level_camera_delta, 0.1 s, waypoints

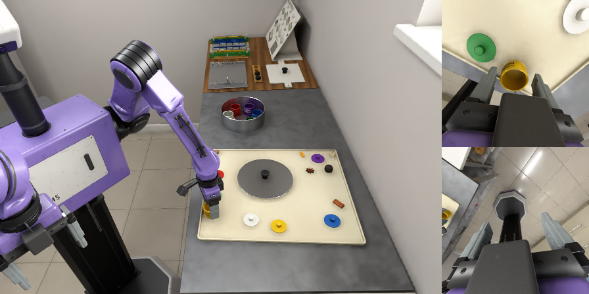R -327 488 292, 0 100 0, -67 0 -74, 94. L -78 814 662, 0 100 0, 34 0 -94, 68. Base. Camera 857, -4 64 77, 100 6 0

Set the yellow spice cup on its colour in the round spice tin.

R499500500 L499503500500499500460
